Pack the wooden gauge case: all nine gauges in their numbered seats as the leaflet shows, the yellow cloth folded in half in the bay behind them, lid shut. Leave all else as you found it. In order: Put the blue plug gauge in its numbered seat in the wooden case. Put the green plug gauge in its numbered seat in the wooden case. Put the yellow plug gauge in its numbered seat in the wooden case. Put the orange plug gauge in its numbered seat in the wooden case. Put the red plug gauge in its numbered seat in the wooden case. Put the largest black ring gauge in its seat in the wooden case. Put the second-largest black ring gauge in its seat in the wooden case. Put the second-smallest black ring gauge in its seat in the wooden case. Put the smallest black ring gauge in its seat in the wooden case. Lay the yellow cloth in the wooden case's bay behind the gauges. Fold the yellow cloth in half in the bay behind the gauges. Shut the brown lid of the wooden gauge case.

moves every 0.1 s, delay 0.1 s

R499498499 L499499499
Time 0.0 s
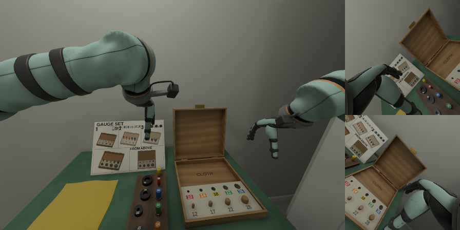C519 R571555330500600500494500600081t513490603i518589604m503589605e624540261 L483540330500600500506500400081t513510603i518411604m503410605e416517281 E496511

R499496498 L499496498
R499491497e499493500 L499490497e501488494
R499484497501500500500e499485498 L499484497501500500500e501478490
R499478497e498479498 L499478496e501474490
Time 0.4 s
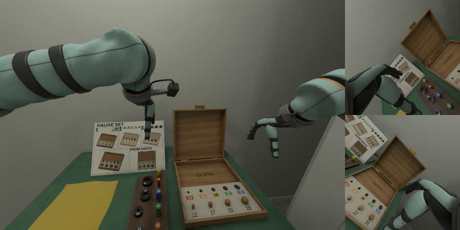C518 R571554331500600500494500600081t513490603i518589604m503589605e623541261 L483539330500600500506500400081t513510603i518411604m503410605e416516280 E496511

R499474497e497477499 L499474496e503473490
R499473498e497478501 L499474498e504475492
R499476499e497479501 L498477500e503477494
R498479501e498478499 L498479501e502478494
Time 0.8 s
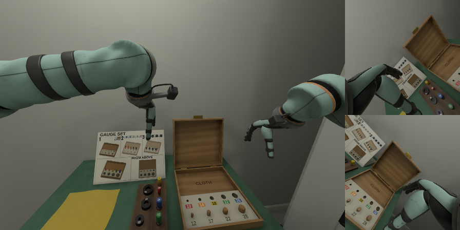C516 R571553335500600501494499600081t513490603i518589604m503589605e622540266 L482539335500600501506501400081t513510603i518411604m503410605e417513281 E496511

R499480500e498479499 L499480500e502479495
R499479499e498479499 L499480499e502479496
R499478498e498478499 L499479498e502479496
R499479498e498479499 L499479498e502480496
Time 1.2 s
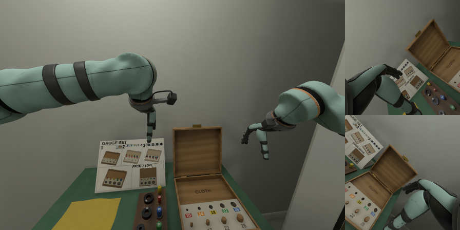C514 R570555341500600500494500600081t513490603i518589604m503589605e621542270 L482541340500600500506500400081t513510603i518411604m503410605e418515283 E496511

R499480499e498480500 L498480499e502481497
R498481500e498480500 L498481500e501481498
R498480500e498478500 L499480500e502480498
R499479500e498478499 L499479499e502479498
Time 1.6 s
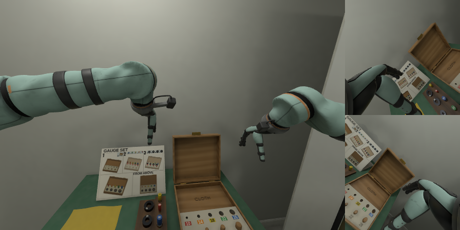C513 R570556345500600500494500600081t513490603i518589604m503589605e620542273 L481542344500600500506500400081t513510603i518411604m503410605e418515285 E496511

R499479499e499478499 L498479499e502479498
R499482499e499479499 L498482499e501480498
R499487499e500482499 L499488499e500483500
R499493499e500490500 Le500491501
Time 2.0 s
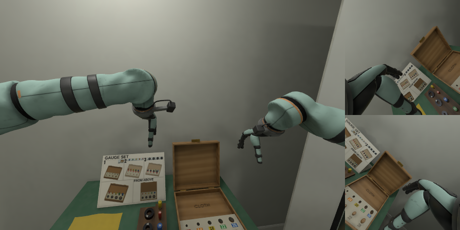C512 R570558348500600500494500600081t513490603i518589604m503589605e620542275 L481544347500600501506501400081t513510603i518411604m503410605e419516286 E496511

hold
R499500499499500500500
hold
hold
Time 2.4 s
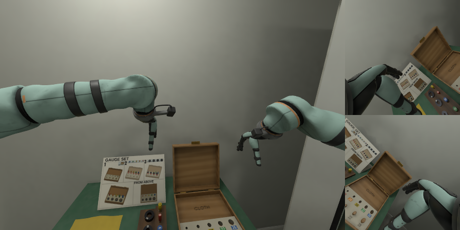C512 R570560348500600500494500600081t513490603i518589604m503589605e620542275 L481546348500600500506500400081t513510603i518411604m503410605e418515287 E496511

hold
L498497498 B502506500
B507517500
R494497500 B511525500
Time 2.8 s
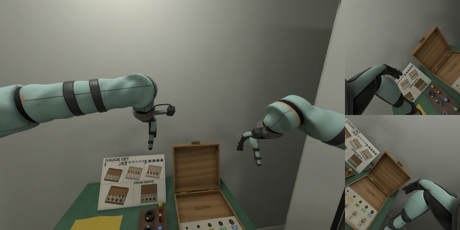C511 R569560348499600500494500600081t513490603i518589604m503589605e619542275 L481545348499600501506501400081t513510603i518411604m503410605e417515287 E496511

L489500502499500499500 B511526500
L491500502 B507517500
B505509506
B510510520
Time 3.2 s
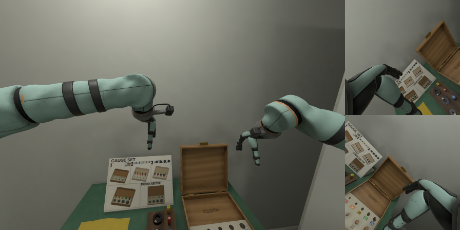C512 R570559348501600499494501600081t513490603i518589604m503589605e625541274 L481546348501600499506499400081t513510603i518411604m503410605e423515285 E496511

B518517537
B523525550
B526529557
B527529557
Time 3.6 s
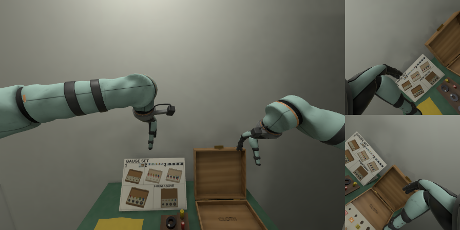C511 R568560349498600500494500600081t513490603i518589604m503589605e617542274 L480545348499600501506501400081t513510603i518411604m503410605e416516290 E496511

B525526549
B518518535
B508508517
hold
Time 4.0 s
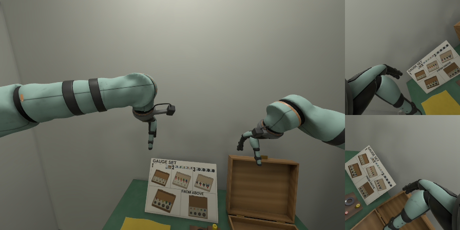C512 R571560347501600499494501600081t513490603i518589604m503589605e626541269 L482546346501600499506499400081t513510603i518411604m503410605e424515282 E496511

hold
hold
hold
hold
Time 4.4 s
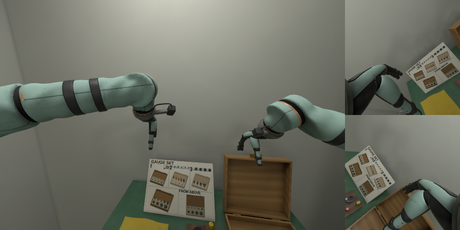C511 R569559348499600500494500600081t513490603i518589604m503589605e617542277 L481544347499600501506501400081t513510603i518411604m503410605e416515289 E496511

R490498505500500499500
hold
hold
hold
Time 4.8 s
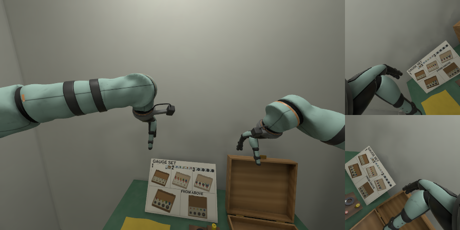C512 R570560348500600499494501600081t513490603i518589604m503589605e622542274 L481546347500600499506499400081t513510603i518411604m503410605e420515285 E496511

E500501
E496514
E488542
R495499502 E479575
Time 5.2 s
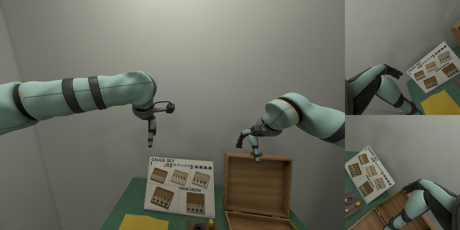C513 R568559349499600500493500600081t513490603i518589604m503589605e619541277 L480544348500600500507500400081t513510603i518411604m503410605e417515287 E496513

E471601
E468612
E471604
L501498497 E479577
